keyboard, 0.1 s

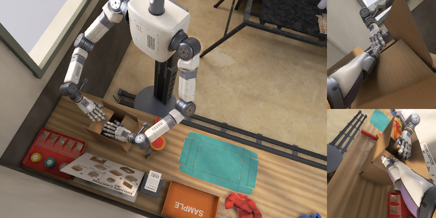R -378 1251 497, -7 100 4, 83 8 -55, 32, tips 57 104 74, 27 143 98, 5 159 95, -18 144 98, -40 122 86. L -204 1276 359, -40 90 19, 82 44 -37, 28, tips 53 -105 74, 26 -143 97, 5 -153 102, -18 -145 97, -40 -123 85. Base. Camera 2241, 6 92 38, 100 -6 0

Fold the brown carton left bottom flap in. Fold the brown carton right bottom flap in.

R> a2 r8 w3 k1 x5 middle 0 -1 1 L> a2 f9 w1 thumb 2 1 0
